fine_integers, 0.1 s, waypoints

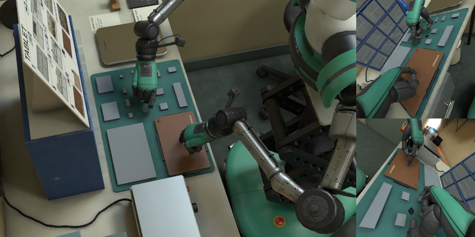R 511 -116 18, 0 1 -100, 18 98 0, 27, tips 16 18 107, 16 76 108, 7 44 74, -10 40 66, -22 39 60. L 394 95 32, -13 6 -99, -89 43 14, 0, tips 32 -78 95, 29 -110 122, 5 -41 64, -10 -38 59, -22 -37 55. Base. Camera 604 914 1370, -10 -57 -82, -99 15 1
51133,-11613,1841,-2822,-31271,-77,2707,1564,1771,10698,1616,7597,10804,670,4359,7396,-994,4003,6617,-2152,3916,5967,39358,9526,3216,16327,-25894,-1800,0,3228,-7791,9492,2874,-10964,12166,542,-4052,6405,-973,-3766,5886,-2202,-3747,5472,0,0,0

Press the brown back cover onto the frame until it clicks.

51168,-11638,1814,-2932,-31244,-34,2723,1566,1765,10695,1600,7527,10827,671,4360,7406,-978,4010,6671,-2139,3922,6015,39302,9503,2981,16352,-25860,-1805,0,3302,-7749,9408,2879,-10964,12167,538,-4069,6383,-1023,-3706,5904,-2117,-3711,5478,-27,-8,-4
